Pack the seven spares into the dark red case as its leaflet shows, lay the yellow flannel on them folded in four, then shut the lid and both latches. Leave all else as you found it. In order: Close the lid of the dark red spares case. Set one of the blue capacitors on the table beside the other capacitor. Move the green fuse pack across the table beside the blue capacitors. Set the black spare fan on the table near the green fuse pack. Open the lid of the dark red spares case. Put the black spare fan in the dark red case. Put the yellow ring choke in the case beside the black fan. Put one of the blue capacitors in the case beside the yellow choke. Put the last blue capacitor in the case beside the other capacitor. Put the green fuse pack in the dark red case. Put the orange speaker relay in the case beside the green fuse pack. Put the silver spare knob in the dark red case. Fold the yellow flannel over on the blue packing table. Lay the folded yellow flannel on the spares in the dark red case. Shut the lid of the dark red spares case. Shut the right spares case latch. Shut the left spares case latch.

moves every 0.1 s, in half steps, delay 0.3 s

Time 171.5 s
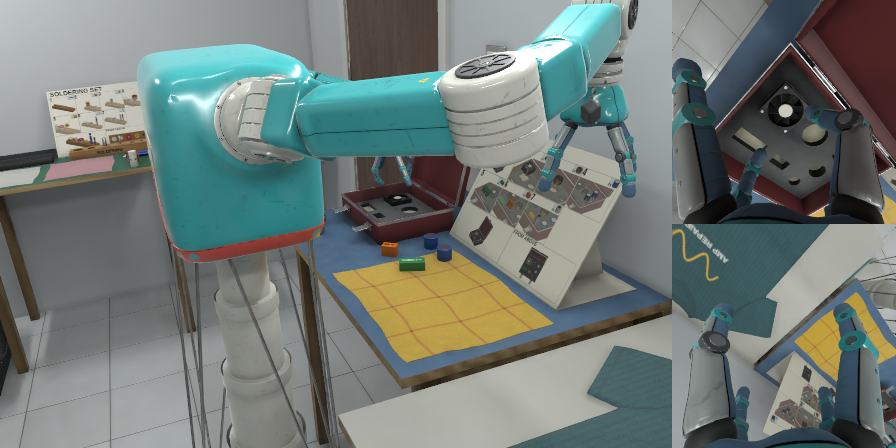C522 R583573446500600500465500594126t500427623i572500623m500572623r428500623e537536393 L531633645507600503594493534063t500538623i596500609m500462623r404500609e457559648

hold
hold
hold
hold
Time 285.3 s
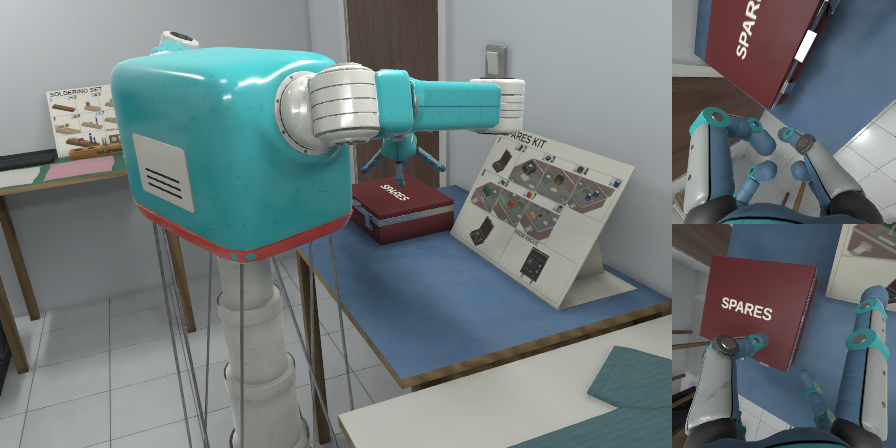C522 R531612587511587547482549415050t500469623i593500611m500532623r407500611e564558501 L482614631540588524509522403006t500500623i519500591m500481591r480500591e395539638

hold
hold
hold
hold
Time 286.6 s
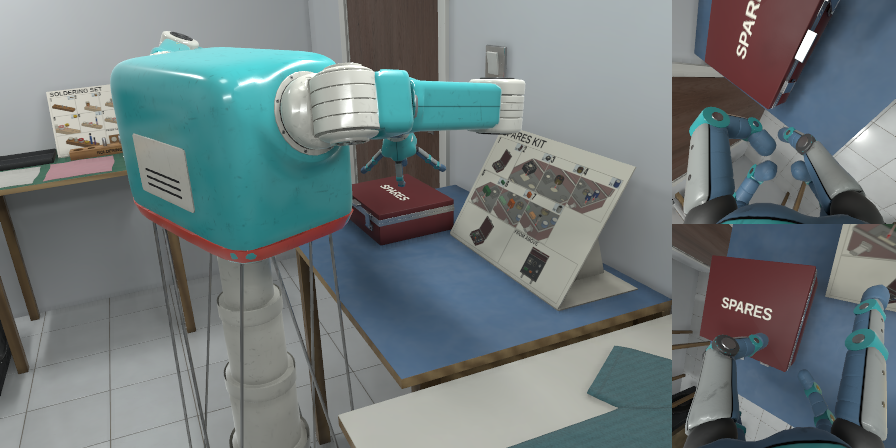C522 R531612587511587547482549415050t500469623i593500611m500532623r407500611e564558501 L482614631540588524509522403006t500500623i519500591m500481591r480500591e395539638

done
